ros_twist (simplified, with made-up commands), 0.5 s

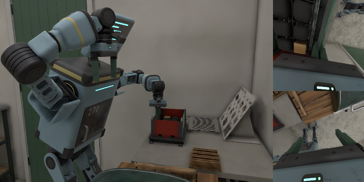R 325 -266 442, 0 0 -100, 0 -100 0, 110. L 311 387 98, 0 -1 -100, -99 -14 0, 3. Base. Camera 772 -968 532, -41 90 -18, 91 41 -2

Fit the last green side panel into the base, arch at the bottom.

right_twist: {linear: {x: 0.000, y: 0.000, z: 0.000}, angular: {x: 0.00, y: 0.00, z: 0.00}}
right_gripper: {position: 0.110}
left_twist: {linear: {x: 0.000, y: 0.001, z: -0.005}, angular: {x: 0.01, y: 0.00, z: 0.00}}
left_gripper: {position: 0.031}
cmd_vel: {linear: {x: 0.000, y: 0.000}, angular: {z: 0.000}}
